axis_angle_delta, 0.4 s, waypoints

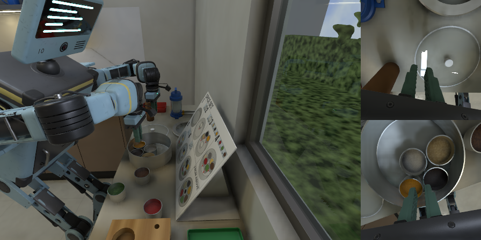R 418 39 98, 0 0 -100, 0 -100 0, 15. L 404 322 97, 0 0 -100, -2 -100 0, 15. Base. Camera 718 -586 522, -16 88 -46, 99 17 -2

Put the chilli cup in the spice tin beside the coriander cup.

right position: 6.9 -12.9 0.7; rotation: -0.29 0.96 0.00 0.2
left position: 0.0 0.0 0.0
base: 0.0 0.0 0.0
